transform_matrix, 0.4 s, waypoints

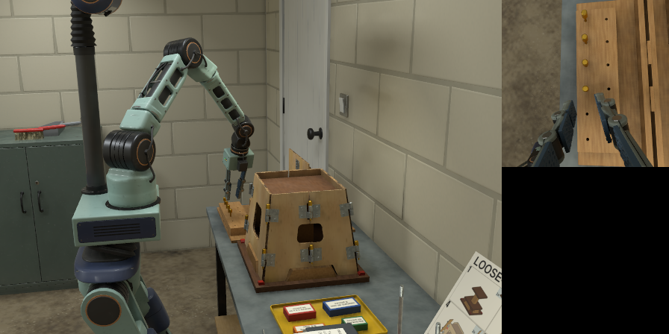R 366 448 144, -10 32 -94, 97 26 -1, 31. Base. Camera 115 -1492 742, 16 96 -25, 99 -17 -2
matrix: -0.238 0.966 -0.100 0.366 0.910 0.258 0.325 0.448 0.340 -0.014 -0.941 0.144; gripper: 0.031
base: 0.000 0.000 0.000

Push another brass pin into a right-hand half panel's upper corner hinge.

matrix: -0.241 0.967 -0.087 0.362 0.907 0.256 0.333 0.467 0.344 0.001 -0.939 0.099
